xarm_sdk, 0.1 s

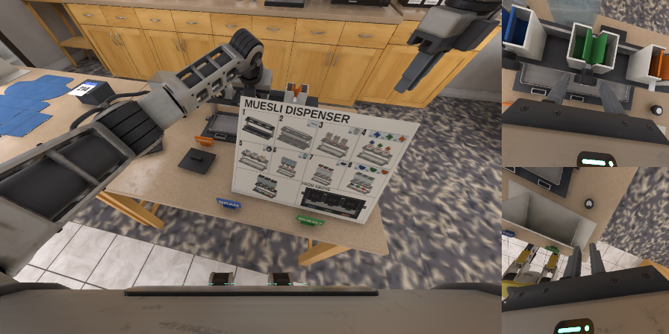R 461 -330 1106, 1 1 -100, 40 -92 -1, 16. L 644 -15 966, 52 -12 -85, -22 -97 0, 56. Base. Head 0 54. Camera 113 0 1292, 58 0 -81, 0 -100 0
right.set_servo_cartesian([461.1, -330.1, 1106.3, -179.5, -0.6, 23.6])
right.set_gripper_position(125)
left.set_servo_cartesian([643.8, -15.1, 965.6, 179.7, -32.1, -12.8])
left.set_gripper_position(436)
base.move(0.0, 0.0, 0.0)
head.move(0.0, 54.4)

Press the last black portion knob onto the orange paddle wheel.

right.set_servo_cartesian([463.9, -331.6, 1091.3, -177.5, -2.4, 16.5])
right.set_gripper_position(155)
left.set_servo_cartesian([626.8, -10.1, 992.6, 179.7, -32.2, -12.7])
base.move(-0.1, 0.0, 0.0)
